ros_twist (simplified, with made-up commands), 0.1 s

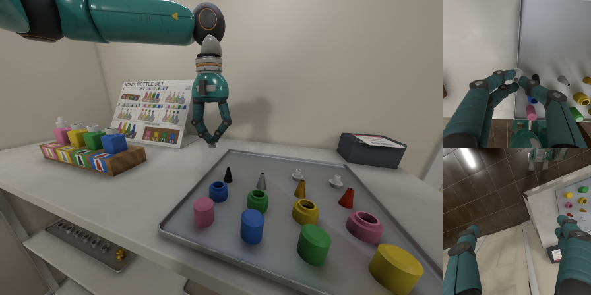R 398 -317 367, 0 0 -100, 0 100 0, 126, tips 0 -75 146, 12 74 147, -12 74 147. L 453 312 103, 1 0 -100, 32 -95 1, 0, tips 0 10 145, 12 -10 147, -12 -3 145. Base. Head 39 20. Camera 180 59 207, 73 59 -34, 63 -78 0

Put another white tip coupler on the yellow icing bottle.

right_twist: {linear: {x: 0.000, y: 0.000, z: 0.000}, angular: {x: 0.00, y: 0.00, z: 0.00}}
right_gripper: {position: 0.126}
right_thumb: {thumb_x: 0.000, thumb_y: 0.000, thumb_z: 0.000}
right_index: {index_x: 0.000, index_y: 0.000, index_z: 0.000}
right_middle: {middle_x: 0.000, middle_y: 0.000, middle_z: 0.000}
left_twist: {linear: {x: -0.109, y: 0.205, z: 0.048}, angular: {x: 0.00, y: 0.00, z: 0.00}}
left_gripper: {position: 0.000}
left_thumb: {thumb_x: 0.000, thumb_y: 0.000, thumb_z: 0.000}
left_index: {index_x: 0.000, index_y: 0.000, index_z: 0.000}
left_middle: {middle_x: 0.000, middle_y: 0.000, middle_z: 0.000}
cmd_vel: {linear: {x: 0.000, y: 0.000}, angular: {z: 0.00}}
head: {pan: 0.00, tilt: 0.00}
